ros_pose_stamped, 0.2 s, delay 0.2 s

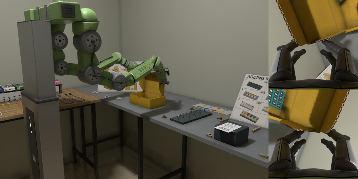R 739 -125 206, 77 34 -53, 41 37 83, 46, tips 18 -31 147, 18 31 146, -18 31 146, -18 -31 147. L 742 115 206, 76 -36 -54, -40 40 -83, 46, tips 18 31 146, 18 -31 147, -18 -31 146, -18 31 147. Base. Camera -525 -1314 510, 62 76 -22, 77 -63 -1
right_pose: {position: {x: 0.7395, y: -0.1246, z: 0.2061}, orientation: {x: 0.411, y: 0.774, z: 0.380, w: 0.297}}
right_gripper: {position: 0.0458}
right_thumb: {thumb_x: 0.0183, thumb_y: -0.0307, thumb_z: 0.1466}
right_index: {index_x: 0.0184, index_y: 0.0311, index_z: 0.1463}
right_middle: {middle_x: -0.0184, middle_y: 0.0311, middle_z: 0.1463}
right_ring: {ring_x: -0.0184, ring_y: -0.0309, ring_z: 0.1467}
left_pose: {position: {x: 0.7423, y: 0.1154, z: 0.2062}, orientation: {x: -0.397, y: 0.783, z: -0.380, w: 0.291}}
left_gripper: {position: 0.0460}
left_thumb: {thumb_x: 0.0178, thumb_y: 0.0307, thumb_z: 0.1465}
left_index: {index_x: 0.0184, index_y: -0.0313, index_z: 0.1469}
left_middle: {middle_x: -0.0184, middle_y: -0.0309, middle_z: 0.1465}
left_ring: {ring_x: -0.0184, ring_y: 0.0309, ring_z: 0.1467}
base: {forward: 0.0000, left: 0.0000, turn_left: 0.000}

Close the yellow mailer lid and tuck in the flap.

right_pose: {position: {x: 0.7085, y: -0.1214, z: 0.1983}, orientation: {x: 0.401, y: 0.757, z: 0.406, w: 0.319}}
right_gripper: {position: 0.0466}
right_thumb: {thumb_x: 0.0185, thumb_y: -0.0313, thumb_z: 0.1465}
right_middle: {middle_x: -0.0184, middle_y: 0.0314, middle_z: 0.1463}
right_ring: {ring_x: -0.0184, ring_y: -0.0313, ring_z: 0.1461}
left_pose: {position: {x: 0.7108, y: 0.1149, z: 0.1991}, orientation: {x: -0.389, y: 0.765, z: -0.409, w: 0.309}}
left_gripper: {position: 0.0458}
left_thumb: {thumb_x: 0.0179, thumb_y: 0.0309, thumb_z: 0.1466}
left_index: {index_x: 0.0184, index_y: -0.0315, index_z: 0.1467}
left_middle: {middle_x: -0.0184, middle_y: -0.0314, middle_z: 0.1467}
left_ring: {ring_x: -0.0184, ring_y: 0.0312, ring_z: 0.1466}
